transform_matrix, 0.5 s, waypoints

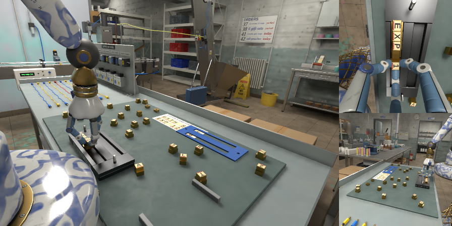R 286 252 64, -2 12 -99, 90 -43 -7, 15, tips 0 -16 146, 15 9 146, -11 6 144. Base. Camera 153 -268 346, 61 71 -35, 77 -64 4
matrix: 0.437 0.899 -0.016 0.286 0.893 -0.432 0.125 0.252 0.105 -0.069 -0.992 0.064; gripper: 0.015; thumb: 0.000 -0.016 0.146; index: 0.015 0.009 0.146; middle: -0.011 0.006 0.144
base: 0.000 0.000 0.000

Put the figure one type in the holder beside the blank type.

matrix: 0.437 0.899 -0.015 0.286 0.893 -0.432 0.126 0.255 0.107 -0.068 -0.992 0.051; gripper: 0.000; thumb: 0.000 -0.009 0.143; index: 0.007 0.000 0.142; middle: -0.007 0.004 0.142
